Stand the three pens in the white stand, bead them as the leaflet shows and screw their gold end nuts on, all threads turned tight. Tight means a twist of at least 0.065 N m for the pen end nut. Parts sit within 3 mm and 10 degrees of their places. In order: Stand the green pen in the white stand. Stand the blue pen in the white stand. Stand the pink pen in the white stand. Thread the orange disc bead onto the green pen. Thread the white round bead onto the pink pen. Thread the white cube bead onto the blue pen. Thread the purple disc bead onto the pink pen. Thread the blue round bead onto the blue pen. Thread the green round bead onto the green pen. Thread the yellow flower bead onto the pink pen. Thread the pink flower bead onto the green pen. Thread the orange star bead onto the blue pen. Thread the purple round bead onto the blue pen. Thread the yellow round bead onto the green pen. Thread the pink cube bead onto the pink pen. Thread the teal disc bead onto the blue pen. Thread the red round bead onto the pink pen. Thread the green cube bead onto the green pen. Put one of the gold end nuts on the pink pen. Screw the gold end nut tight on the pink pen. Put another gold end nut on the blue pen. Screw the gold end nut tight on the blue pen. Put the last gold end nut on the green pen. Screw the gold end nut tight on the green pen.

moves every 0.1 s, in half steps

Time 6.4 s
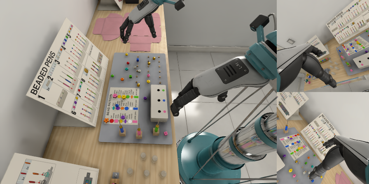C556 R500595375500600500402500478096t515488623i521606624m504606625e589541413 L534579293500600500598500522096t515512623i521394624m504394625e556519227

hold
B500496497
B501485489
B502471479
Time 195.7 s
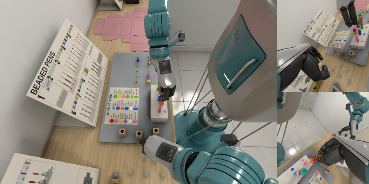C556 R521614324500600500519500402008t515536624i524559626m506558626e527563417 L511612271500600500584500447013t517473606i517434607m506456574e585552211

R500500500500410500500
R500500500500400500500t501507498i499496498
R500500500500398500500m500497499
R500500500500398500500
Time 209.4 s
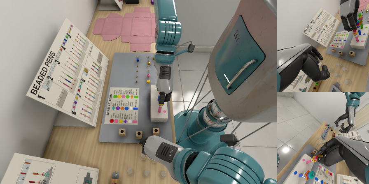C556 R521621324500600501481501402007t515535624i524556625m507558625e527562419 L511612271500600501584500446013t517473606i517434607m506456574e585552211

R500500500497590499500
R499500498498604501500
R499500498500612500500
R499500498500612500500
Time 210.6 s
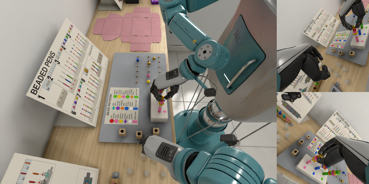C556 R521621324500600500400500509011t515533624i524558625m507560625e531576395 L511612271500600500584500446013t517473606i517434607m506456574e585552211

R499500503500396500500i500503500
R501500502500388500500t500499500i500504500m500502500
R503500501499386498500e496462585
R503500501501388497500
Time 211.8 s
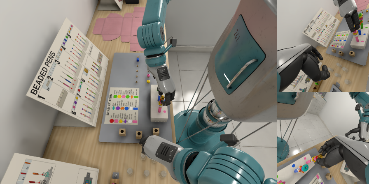C556 R521621324500600501543501410018t515530624i524563625m507563625e527565412 L511612271500600500584500447013t517473606i517434607m506456574e585552211

R501500497500392500500
R501500497500390500500
R500500500500388500500
R501500502503390501500t500501500i500499500m500498500
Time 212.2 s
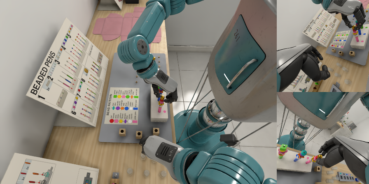C556 R521621324501600499595499468018t515530624i524563625m507563625e529567390 L511612271500600500585500447013t517473606i517434607m506456574e585552211

R500500500504424503500t500504500i500495500m500495500
R500500500504468503500
R498502501502492504500t500504500i499495500m500495500
Rt500503500i499495500m500495500
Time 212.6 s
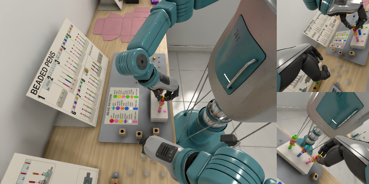C556 R521621324500600500600500501011t516533624i524559625m507559625e532565379 L511612271500600500584500446013t517473606i517434607m506456574e585552211

R500500500t500499500i500495500m500499500
Rt500503499i500499499m499499499
Rt500508497i499499498m499498498
Rt501510497i499499498m499497498
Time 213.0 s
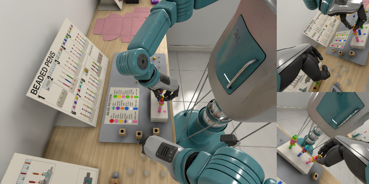C556 R521621324500600500600500502009t515533624i524557625m506557625e532565379 L511612271500600500584500447013t517473606i517434607m506456574e585552211

Rt501507498i499498499
Ri499497499
Rt500505499
R498500501500508500500i500496499e495494507
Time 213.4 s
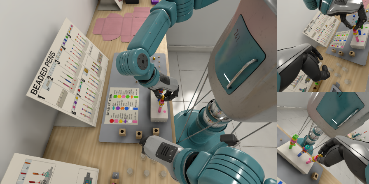C556 R521621324499600500600501502008t516535624i523558625m506557625e532565379 L511612271500600500584500447013t517473606i517434607m506456574e585552211

R498500501500546500500t500506498e482502549
R498500501500586500500
R501500502499606498500t501507498
R501500502497612499500t501508498i499496499m500496499e487510621
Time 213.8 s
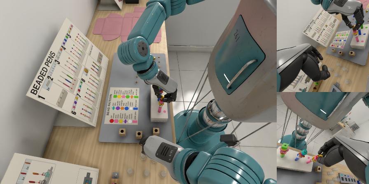C556 R521621324499600501588501452007t515535624i524557625m506557625e528567395 L511612271500600501584500446013t517473606i517434607m506456574e585552211

R500500500498614501500t501509498
R500498500497612499500
R500500500497600499500e499476570
R500500500497586499500
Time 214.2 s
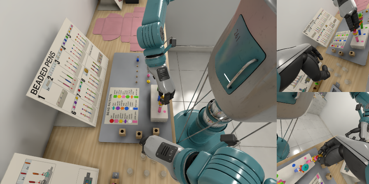C556 R521621324499600501528501404007t515535624i524557625m506557625e527564415 L511612271500600501584500446013t517473606i517434607m506456574e585552211

R502500499499580498500e500478531
R502500499499580498500
R502500499500580500500
R502500499500586500500
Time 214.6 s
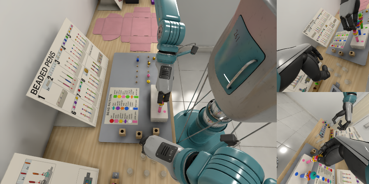C556 R521621324500600501478501403007t515535624i524557625m506557625e527562419 L511612271500600501584500446013t517473606i517434607m506456574e585552211

R501500497498598501500
R499500498498608501500
R499500498498612501500
R499500498500614500500
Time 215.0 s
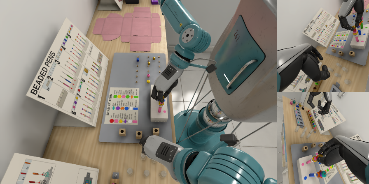C556 R521621324501600500419501442007t515535624i524557625m506557625e528570409 L511612271500600500584500447013t517473606i517434607m506456574e585552211

R500500500501614502500e516534398
R500500500503592501500t501505499i499497499m500497499
R502498499503550501500t500501500i500499500m500499500
Rt500499500i500501500m500501500
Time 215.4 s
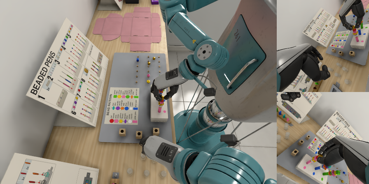C556 R521621324500600499401500511008t515534624i524557625m506557626e531576393 L511612270500600500585500447013t517473606i517434607m506456574e585552211

Rt500499500i500502500m500502500
R500502500502478499500t500498500i500503500m500502500
R500502500500436500500t500498500i500503500m500503500
R499500503500402500500t500497500i500503500m500503500e481466588
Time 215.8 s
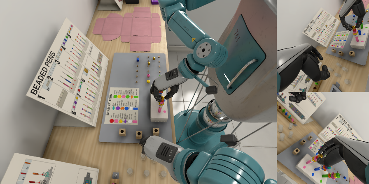C556 R521621323500600500400500491013t515532624i524560625m506560626e530575398 L511612270500600501584500447013t517473606i517434607m506456574e585552211

R499500503500390500500t500499500i500503500m500504500
R501500502499388498500
R502500499499388498500t501500500e497458573
R502498499499394498500
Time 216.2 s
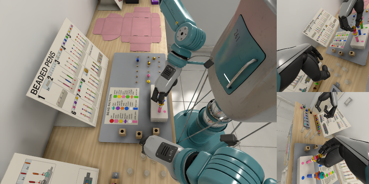C556 R521621324500600501438501422017t515531624i524563625m506563626e528567415 L511612271500600501584500446013t517473606i517434607m506456574e585552211

R500498500499406498500e494444523
R498498501499418498500t500499500
R496498500497424499500
R497498499497424499500
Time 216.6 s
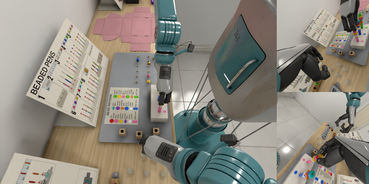C556 R521621324500600501496501400018t515531624i524563625m506564626e527558418 L511612271500600500585500447013t517473606i517434607m506456574e585552211

R499498498499424498500e504550476
R501500497500414500500
R500502500500402500500
R500500500500394500500
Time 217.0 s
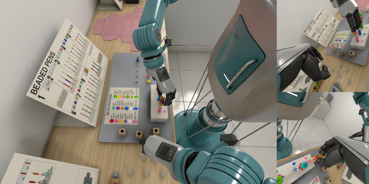C556 R521621324500600501555501417018t515530624i524563625m506564626e527567409 L511612271500600500584500447013t517473606i517434607m506456574e585552211

R502500499500390500500e504494393
R501500497500388500500
R499500498501388502500
R500500500501414502500t500505500i499495500m500494500
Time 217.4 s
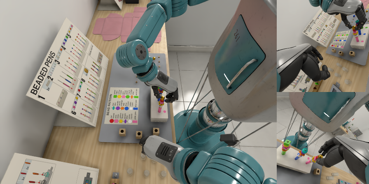C556 R521621324501600499598499482018t515530624i524563625m506564626e530566385 L511612271500600500585500447013t517473606i517434607m506456574e585552211

R498498501503456501500
R499500503504486503500t500505500i500495500m500494499
Rt500505500i500495500m500494499
Rt500499500i500494500m500499500
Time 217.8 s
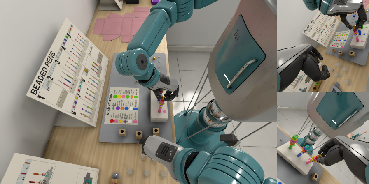C556 R521621324500600500600500502009t515534625i524558626m506558626e532564378 L511612271500600500584500446013t517473606i517434607m506456574e585552211

Rt500503499i500499499m500499499
Rt501507497i499498498m500498498
R498502501t501512496i499498498m500496498
Rt501508498m500497499
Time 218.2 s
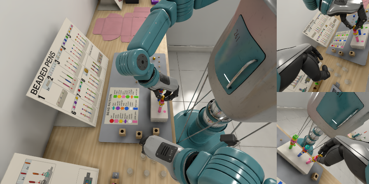C556 R521621324500600500600500502008t515535624i524557625m506557625e532564378 L511612271500600500584500447013t517473606i517434607m506456574e585552211

hold
R500500500500508500500
R500500500500546500500t500507498m500496498e483502551
R498500501498586501500
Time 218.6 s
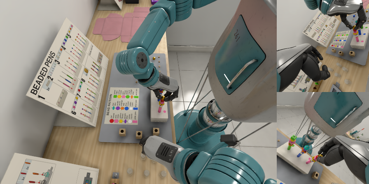C556 R521621324500600501600500496007t515535624i524557625m506558625e531565382 L511612270500600501584500447013t517473606i517434607m506456574e585552211

R499500503498606501500
R500500500499612498500t501508498i499496499e487508621
R500500500499614498500t501509497i499495499m500495498
R500500500497612499500t501510497
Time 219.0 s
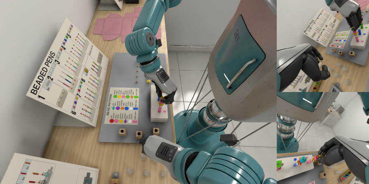C556 R521621324499600502561502421007t515535624i524557625m506557625e527566406 L511612271500600501584500446013t517473606i517434607m506456574e585552211

R500500500497600499500e499470574
R500500500497588499500
R502500499500580500500e501476529
R503500501499576498500
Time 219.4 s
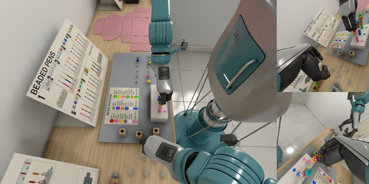C556 R521621324500600501499501400007t515535624i524557625m507557625e527560418 L511612271500600501584500447013t517473606i517434607m506456574e585552211

R503500501497576499500
R500500500500582500500
R499500498500596500500
R499500498498608501500
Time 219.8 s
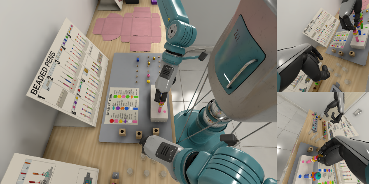C556 R521621324501600501442501419007t515535624i524557625m507557625e528564416 L511612271500600500584500447013t517473606i517434607m506456574e585552211

R499500498499614503500
R499500498501614502500e506536405
R499500498501612502500
R500500500503596501500t501506498i499497499m500497499
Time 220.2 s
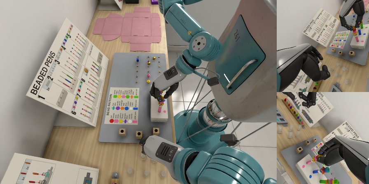C556 R521621324500600499403500477007t515535624i524557626m507557625e529573399 L511612271500600500584500447013t517473606i517434607m506456574e585552211

R503500501502554499500t500501500i500499500m500499500
R501500502502518499500t500499500i500501500m500501500
R500500500t500499500i500502500m500502500
R500500500502482499500t500498500i500503500m500502500
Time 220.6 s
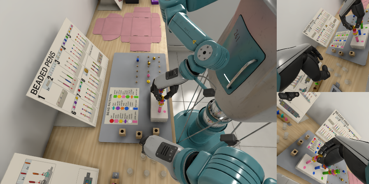C556 R521621324500600499401500511010t515534625i524558626m507558625e531575393 L511612271500600500584500446013t517473606i517434607m506456574e585552211

R500500500500440500500t500498500i500503500m500503500e485474550
R500500500500406500500t500497500i500504500m500504500
R501500502500390500500i500504500e487462594
R501500502500388500500
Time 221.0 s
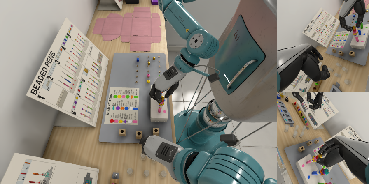C556 R521621324500600501411500455017t515531625i524562626m507563625e528569407 L511612271500600500584500446013t517473606i517434607m506456574e585552211

R501500502499388498500i500501500
R500500500499392498500e497452553
R498498501497406499500e495440525
R497496499497420499500
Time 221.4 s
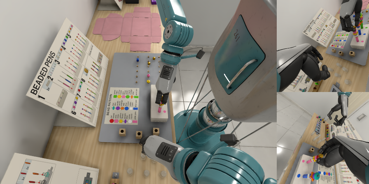C556 R521621324500600501467501406018t515530624i524564626m507563625e527559418 L511612271500600500584500447013t517473606i517434607m506456574e585552211

R497498499499426498500
R497500499499426498500
R497498499498426501500e502544481
R499498498498422501500e505566466
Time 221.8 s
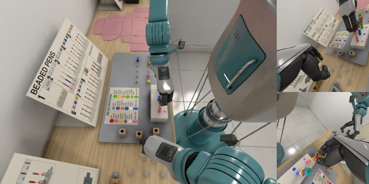C556 R521621324500600501520501402018t515530624i524564626m507563625e527560416 L511612271500600500584500447013t517473606i517434607m506456574e585552211

R500500500500408500500
R502502499500396500500
R502502499500392500500
R500500500500390500500
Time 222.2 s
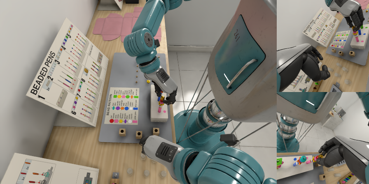C556 R521621324500600500573500432018t515530624i524564626m507563625e528568400 L511612271500600500585500447013t517473606i517434607m506456574e585552211

R500500500501388502500e517480373
R499500498501400502500t500504500i500495500m500496500
R499500498504442503500t500506500i500494500m500495500
R498500501504480503500i500494500m500494500
